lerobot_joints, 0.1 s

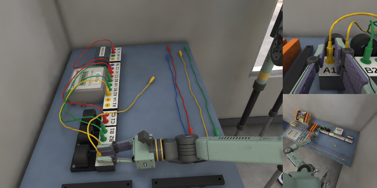R joints -61 93 113 106 43 -29 45, 915 -1 69, 92 -38 -6, -38 -92 1, 18. Torso joints 621. Base. Camera 924 365 617, -27 -69 -68, -91 41 -6
{"j1.pos": -61.0, "j2.pos": 93.4, "j3.pos": 113.2, "j4.pos": 105.7, "j5.pos": 42.7, "j6.pos": -29.4, "j7.pos": 44.8, "grip.pos": 15, "t1.pos": 620.7, "forward.pos": 0.0, "left.pos": 0.0, "turn_left.pos": 0.0}

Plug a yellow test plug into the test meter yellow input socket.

{"j1.pos": -63.1, "j2.pos": 94.4, "j3.pos": 113.2, "j4.pos": 108.5, "j5.pos": 42.3, "j6.pos": -29.9, "j7.pos": 45.2, "grip.pos": 15, "t1.pos": 620.8, "forward.pos": 0.0, "left.pos": 0.2, "turn_left.pos": 0.0}
